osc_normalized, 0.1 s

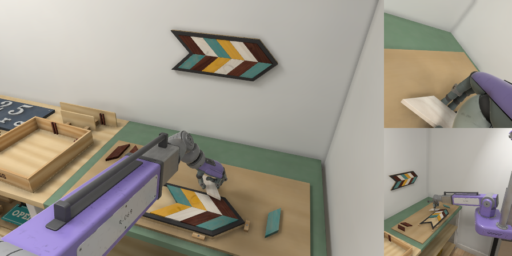R 624 -298 65, 0 -1 -100, 22 -97 1, 33, tips 15 22 122, 24 70 123, 7 69 123, -8 29 64, -17 31 57. Base. Camera -146 -232 775, 85 1 -53, 2 -100 2

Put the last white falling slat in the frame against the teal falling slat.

[-0.006, 0.181, -0.002, -0.003, 0.001, 0.086, 0.62, 0.000, 0.000, 0.000, 0.000, 0.000, 0.000, 0.000, 0.000, 0.000, 0.000, 0.000, 0.000, 0.000, 0.000, 0.000, 0.000, 0.000, 0.000]
